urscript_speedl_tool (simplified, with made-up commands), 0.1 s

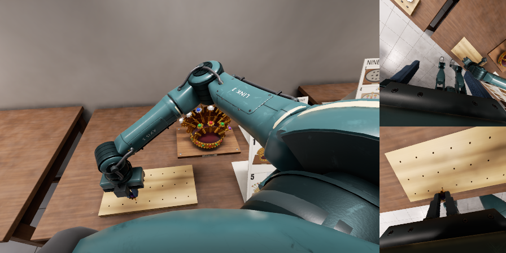R -194 538 213, 0 100 -2, 99 0 12, 14. L -409 153 143, 0 100 0, 81 0 58, 110. Base. Head -36 46. Camera 637, 0 72 70, 100 0 0

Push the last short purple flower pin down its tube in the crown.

right: speedl(in_tool([0.168, 0.137, -0.098, -0.44, 0.01, 0.01]), a=5)
right: rq_move(255)
left: speedl(in_tool([0.000, 0.000, 0.000, 0.00, 0.00, 0.00]), a=5)
left: rq_move(0)
set_base([0.000, 0.000, 0.00])
set_head([0.00, 0.00])
